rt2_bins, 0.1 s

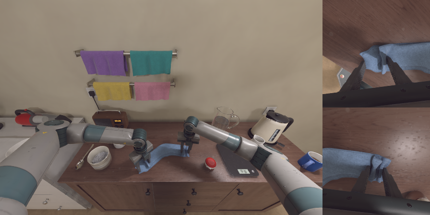R 584 -166 124, 1 1 -100, -13 -99 -1, 37. L 483 107 128, 0 0 -100, 71 -70 0, 65. Base. Head 0 35. Camera 144 0 803, 82 0 -58, 0 -100 0

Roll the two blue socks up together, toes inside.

0 128 128 128 128 128 128 187 128 128 128 128 128 128 126 128 128 128 128 128
